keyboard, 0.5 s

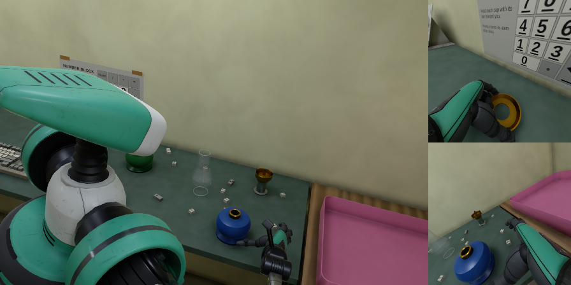R 219 775 827, -47 50 73, 84 1 54, 96, tips 15 -36 106, 21 130 107, 4 130 108, -13 131 105, -30 123 86. L -431 854 1383, 42 81 40, 68 1 -73, 59, tips 15 5 125, 15 -95 126, 6 -43 72, -9 -40 64, -21 -39 58. Base. Camera 868, 5 49 87, 99 -11 0

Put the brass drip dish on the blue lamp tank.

L> r21 s1 x15 thumb 0 -2 0 middle 0 0 -5 ring -1 0 -5 little -1 -1 -3
